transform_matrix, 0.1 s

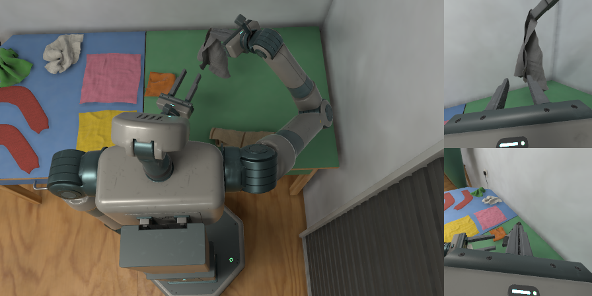R 596 -148 1252, 58 58 -57, 71 -70 0, 2. L 545 -53 1067, 90 -43 0, -42 -90 10, 50. Base. Camera -215 -135 2357, 34 -2 -94, -3 -100 1
right matrix: 0.402 0.711 0.578 0.596 0.408 -0.704 0.582 -0.148 0.820 0.002 -0.573 1.252; gripper: 0.002
left matrix: 0.044 -0.424 0.905 0.545 0.089 -0.900 -0.426 -0.053 0.995 0.099 -0.002 1.067; gripper: 0.050
base: 0.000 0.000 0.000

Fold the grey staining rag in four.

right matrix: 0.402 0.710 0.579 0.596 0.408 -0.705 0.581 -0.148 0.820 0.002 -0.572 1.252; gripper: 0.000
left matrix: 0.077 -0.398 0.914 0.544 0.184 -0.895 -0.406 -0.061 0.980 0.200 0.004 1.064
